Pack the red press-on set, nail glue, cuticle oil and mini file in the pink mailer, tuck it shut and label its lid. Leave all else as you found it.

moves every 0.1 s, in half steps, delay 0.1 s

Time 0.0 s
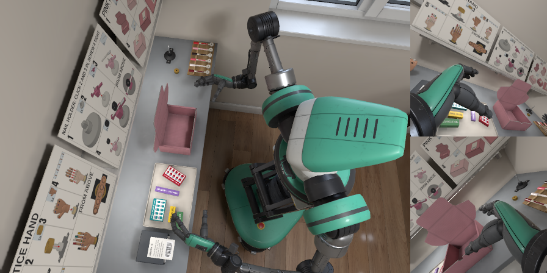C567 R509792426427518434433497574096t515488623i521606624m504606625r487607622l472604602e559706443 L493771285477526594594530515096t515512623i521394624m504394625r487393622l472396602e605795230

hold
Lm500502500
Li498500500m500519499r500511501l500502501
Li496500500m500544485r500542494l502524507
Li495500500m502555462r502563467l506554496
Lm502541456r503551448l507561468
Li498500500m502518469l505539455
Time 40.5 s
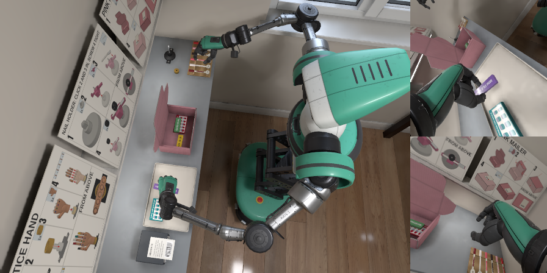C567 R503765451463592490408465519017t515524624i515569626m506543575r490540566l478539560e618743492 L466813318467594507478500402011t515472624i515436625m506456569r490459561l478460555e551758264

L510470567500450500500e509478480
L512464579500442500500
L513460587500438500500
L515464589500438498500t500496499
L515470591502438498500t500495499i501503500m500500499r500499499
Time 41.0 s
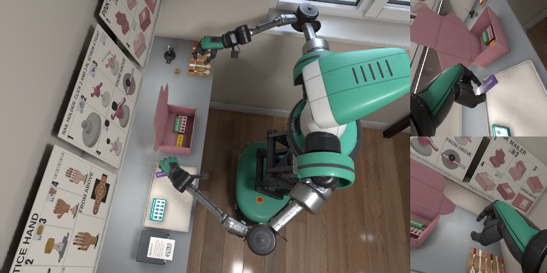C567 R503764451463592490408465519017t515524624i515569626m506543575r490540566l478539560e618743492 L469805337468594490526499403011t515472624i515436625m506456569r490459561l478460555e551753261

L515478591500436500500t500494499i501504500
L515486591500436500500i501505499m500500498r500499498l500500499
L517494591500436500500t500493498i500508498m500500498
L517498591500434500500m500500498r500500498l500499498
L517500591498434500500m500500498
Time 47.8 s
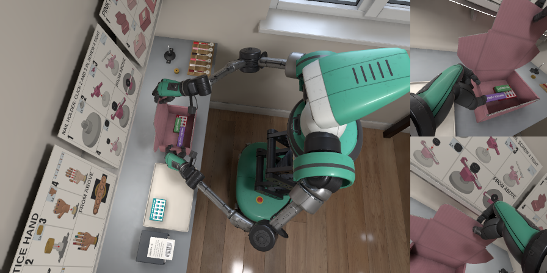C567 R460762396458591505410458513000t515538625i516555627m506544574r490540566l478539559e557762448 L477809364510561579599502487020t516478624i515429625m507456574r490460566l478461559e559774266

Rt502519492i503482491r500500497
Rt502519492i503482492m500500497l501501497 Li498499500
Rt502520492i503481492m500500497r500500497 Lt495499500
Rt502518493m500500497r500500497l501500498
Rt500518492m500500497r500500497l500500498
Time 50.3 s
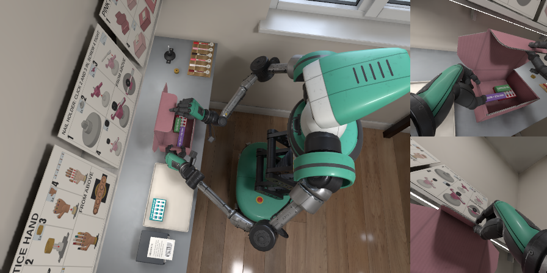C567 R473779395401510514490400502000t516541624i518554626m506545563r490543556l478542551e577785453 L477809364510561579599501487019t515477624i515429625m507456574r490460566l478461559e559774266

R498506498500500496500t500501500i500501500 Li500501500
R502490498499502488500t500500499
R504484500499502486500t501500499i501502500
R502482500499500486500t500498499i500501499 Lt494500499
R500480500499500486500t500497500i500501499
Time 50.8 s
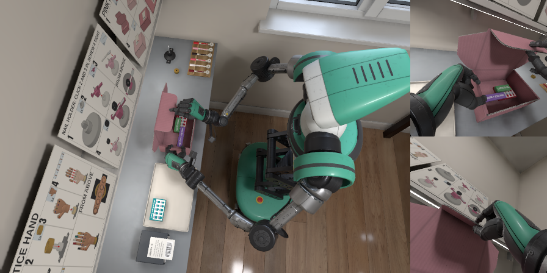C567 R474778395402514514486401502000t516540623i518558627m506545563r490543556l478542551e577786454 L477809364510561579599501487019t516477624i515429625m507456574r490460566l478461559e559774266

R502480500497500486500t500491501i499507499m500499504r500498504l501498502
R506480498497500484500t499492501i498508499m500499506r500499503l500499503
R510480499499500482500i497506499m500500506r500498507l501498505
R510480499499500480500t499497500m500500506l500499504 Li499500500
R508484498499500484500i498500499m500500502r500500504 Lt493501500
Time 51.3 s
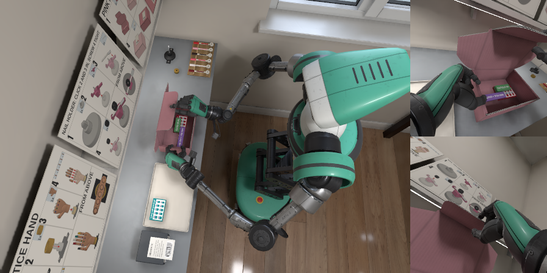C567 R476774394405529513471404504009t515531624i516567625m506544569r490541561l478540555e578784457 L477810365511561579599500486019t516477624i515430625m507456574r490460566l478461559e559774266

R504490498m500500502r500500502l500500502
Ri500497500m500500502r500500502
Ri500497501m500499503l500500502
R498502500m500500502r500500502
Ri500497500m500500502r500499501l501500501 Li499500500
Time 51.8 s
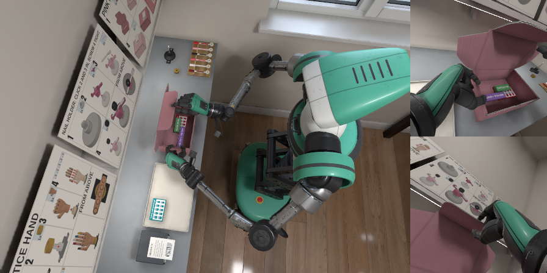C567 R477772394407534513466406505009t515530624i515566626m507543573r490541565l478540559e579784458 L477809365511561579599500486019t515477624i515430625m507456574r490460566l478461559e559774266

Lt493502500
R496504498
Ri500497500
hold
Li499499500
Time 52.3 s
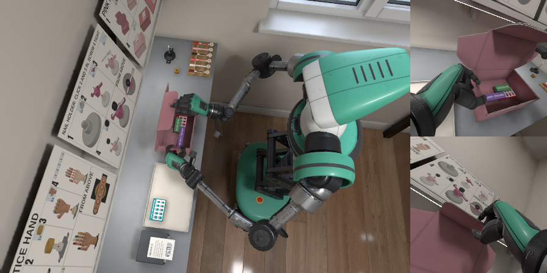C567 R476772394407534513466406505009t515530624i515565626m507543574r490540566l479540559e578784457 L477809365511561579599500486019t515477624i515430625m507456574r490460566l478461559e559774266

hold
R504500502t500497500i500500499
R524496509498500498500t500494501i500504499e511494521 L500506500500500500500
R543492522494498496500i500505499e526488538 L500500500t492502500
R543494551485492483500t500497500i500505499e545476563 L500500500i499499501
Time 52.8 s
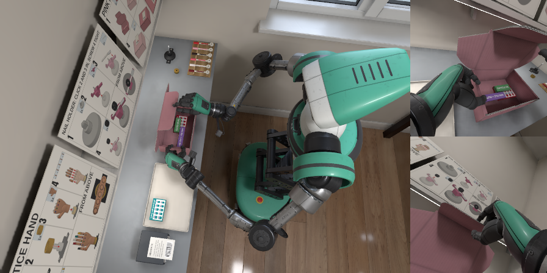C567 R480772395407535512465406506013t515526624i515566625m507543574r490540566l479540559e579783459 L477809365511560579599500486019t515477624i515429625m507456574r490460566l478461559e559774266

R532498574474486468500i500503500e557456583 L500498498
R517502583468480460500i500501501 L500490496t495501500i500501500
R503504584464478458500 L498476492t497502500i501501499
R495508584464478456500 L491466483
R493510584465478454500 L485462473t505499500
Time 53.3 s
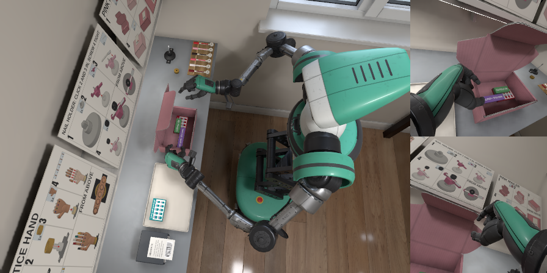C567 R486774414422561486438425520017t515524624i515570626m507543574r490540566l479540559e594771478 L476806364511561579599500486021t509479625i515429625m507456574r490460566l478461559e559773265

R487512579464480456500 L476460459t506498500
R482514573464480458500e520424529 L469458448
R475514559468484462500 L467460450
R469512546474486468500 L470468458
R470518534478488473500 L472470464
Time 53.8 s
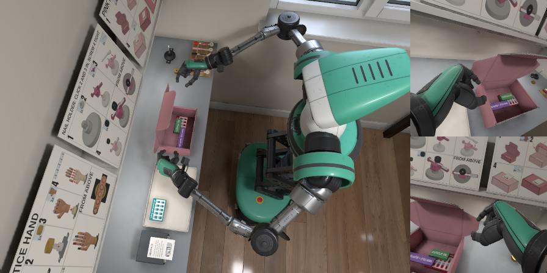C567 R482778430453575454412460525017t515524624i515570626m507543574r490540566l479540559e602752488 L469796353511561579599500486020t515478625i515429625m507456574r490460566l478461559e558769262

R464520532477488475500 L470472470t500495500i500504500
R454522529478488473500e453508481 L463472480496500500500
R449522525478488473500e442532471 L457474486492500502500t500499500i500502500
R449528521478486473500e436542460 L456476492492500502500t501493499i501506499r500500499l501500500
R453528519478486473500 L458484502492500500500t500498500i500501500r499500500
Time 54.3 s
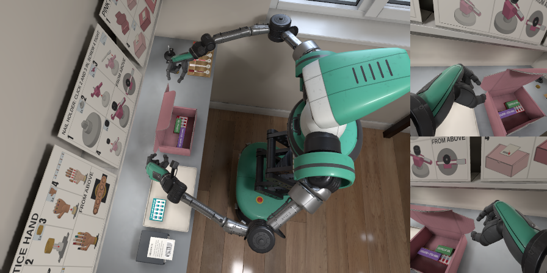C567 R472783438477572434403487520017t515524624i515570626m507543574r490540566l479540559e591752485 L459789346510564576599500486014t515474625i515432625m507456574r490460566l478461559e554766265

R463518512483490481500 L466486506492500500500t501492498i501507499m500500499r500500499l500500499
R482510505492496492500 L484494505t500502500i499499500m500500501r500500501l500500501
R498502502498500498500 L498498500498500502500
Li499497501l500500501
L502498500
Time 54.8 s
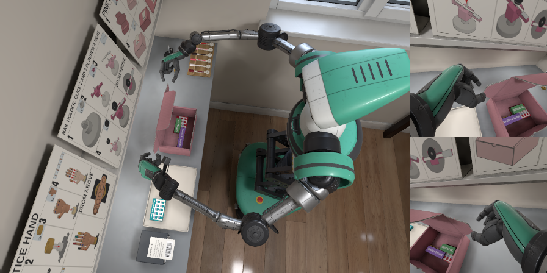C567 R467787439489566426401500514017t515524624i515570626m507543574r490540566l479540559e580757477 L454787347511567573599500486011t515471624i515435625m507456574r490460566l479461560e549764270

hold
Lt500501500
R500500502
L500500500
hold
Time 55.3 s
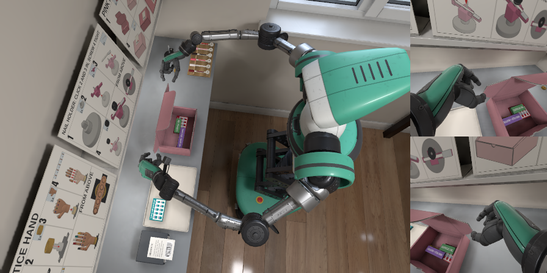C567 R467787440489566426401500514017t515524624i515570626m507543574r490540566l479540559e581757477 L454787347510567573599500486012t515473624i515434626m507456575r490460567l478461560e549764270

hold
R499500484t500502500i500497499 L497498514t500498500i500503500
R498498470500502500500t500504500i500494500 L497498526500502500500t500496500i500505500
R496498464t500504500 L500500532t500496500
R496500466t500504500i500496500 L502500528t500499500i500503499r500500499
R496498468t500504500i500496500 L504500528t500494499i501507498m500500498r500500498l501500498e494496506
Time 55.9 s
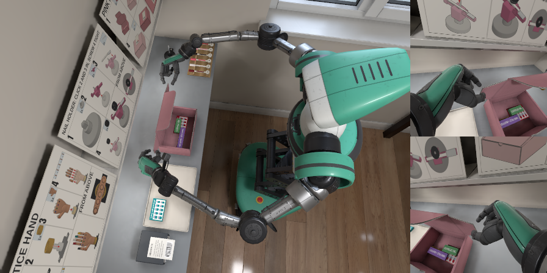C567 R466787435489567426401500515011t515528624i515565626m507543574r490540566l479540559e580757477 L453787352511567573599500485007t515470624i515438626m507456575r490460567l478461560e547764273

R498498470i500494500 L505498524t500497500i501503500m499500500r500500499l501500500
R499498482t500503500 L503500514t500497501i500502501
Rt500504500i501494500 Lt500498501i500502501m500500501r500500501
Ri501494500 Lt500496500i500504500
Rt500504500i501494500 L500498500t500494500i501506500
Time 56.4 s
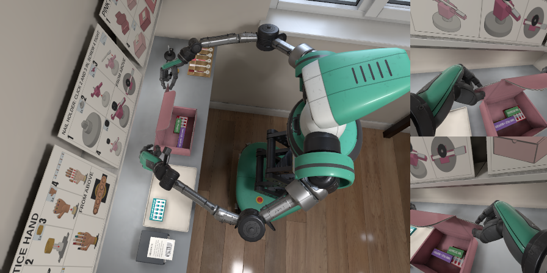C567 R465786429488567426401500515003t515533624i516558626m507543574r490540566l479540559e579757476 L454787356511567573599500485001t515466625i516442626m506456574r490460566l479461560e546764274

Rt500504500i501494499 Lt500494500i501505500
Rt500504500 Lt500495500
Rt500504500i500498499 Lt500497498i500505498l500500499
Rt500503499i500496499 Lt500493497i501509497m500500498r500500498l500500498
Rt500506497i501492497m500500498r500501498l500500498 Lt501488495i502513495m500500497r500500497l500500497
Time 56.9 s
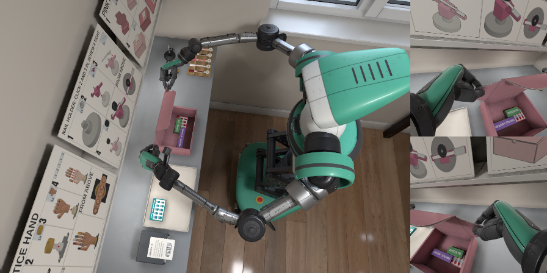C567 R465786429488566426401500515000t515537625i517552626m507543574r490540566l479540559e579757476 L454786356511567573599500485000t515461625i516446626m506456574r490460566l479461560e546764274

Rt501510496i502487495m500500497r500500497 Lm500500497
Rm500500497r500500497l500500497 Lm500500497r500500497l501500497
Ri502490496m500500497r500500497 Lt501488496m500500497r500500497
Rm500500497r500500497l501501498 Lm500500497r500500497l501499498
Rm500500497r500500497l501501498 Lm500500497r500500497l500500498
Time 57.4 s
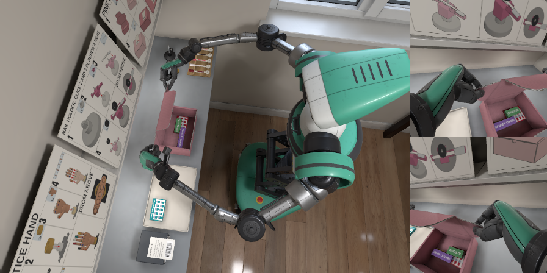C567 R465786429488566426401500515000t515537624i517551625m507543571r490540563l479540556e579757476 L454787356511567573599500485000t515461624i517448626m506456570r490460562l479461556e546764274

L502500500
R502500500500502500500m500500497r500500497l500500498 L502500500500498500500m500500497r500499497l500500498
R506500498500516500500 L506500500500484498500
R512500497500530498500m500500497r500501498l500500498 L512500499500470498500m500500497l500499498
R520500495500540498500 L520500499500460500500r499499499
